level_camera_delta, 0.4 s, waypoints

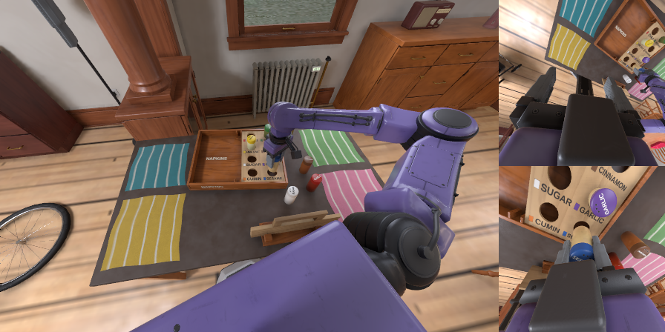R 98 516 385, 0 100 0, 77 0 64, 39. L -341 99 304, 0 100 0, 91 0 42, 94. Base. Head -25 55. Camera 641, 0 82 57, 100 0 0

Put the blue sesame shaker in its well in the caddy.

R501515500500500500496 L500500500 B500500500 E500500
